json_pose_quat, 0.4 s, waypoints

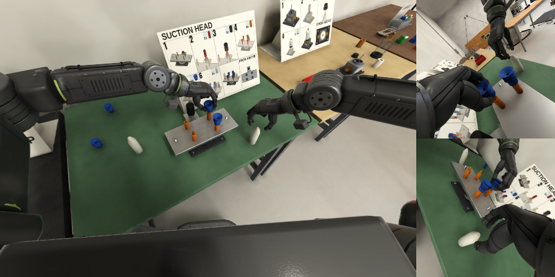R 431 -196 104, 0 0 -100, 59 81 0, 38, tips 13 14 104, 20 65 105, 5 65 105, -9 34 55, -18 33 50. L 503 -32 122, 0 -28 -96, -31 91 -27, 13, tips 12 -28 103, 21 -54 105, 4 -51 103, -9 -36 47, -18 -35 43. Base. Camera 123 -6 511, 54 -4 -84, -7 -100 0
{"right": {"position": [0.431, -0.196, 0.104], "rotation": [0.001, 0.310, 0.951, -0.001], "gripper": 0.038, "thumb": [0.013, 0.014, 0.104], "index": [0.020, 0.065, 0.105], "middle": [0.005, 0.065, 0.105], "ring": [-0.009, 0.034, 0.055], "little": [-0.018, 0.033, 0.050]}, "left": {"position": [0.503, -0.032, 0.122], "rotation": [0.023, 0.154, -0.978, 0.141], "gripper": 0.013, "thumb": [0.012, -0.028, 0.103], "index": [0.021, -0.054, 0.105], "middle": [0.004, -0.051, 0.103], "ring": [-0.009, -0.036, 0.047], "little": [-0.018, -0.035, 0.043]}, "base": [0.000, 0.000, 0.000]}

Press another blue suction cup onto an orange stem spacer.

{"right": {"position": [0.431, -0.195, 0.104], "little": [-0.018, 0.033, 0.049]}, "left": {"position": [0.503, -0.031, 0.113], "rotation": [0.024, 0.154, -0.978, 0.140], "gripper": 0.000, "thumb": [0.014, -0.040, 0.100], "index": [0.019, -0.044, 0.101], "middle": [0.004, -0.046, 0.102], "ring": [-0.009, -0.036, 0.046], "little": [-0.018, -0.034, 0.043]}}
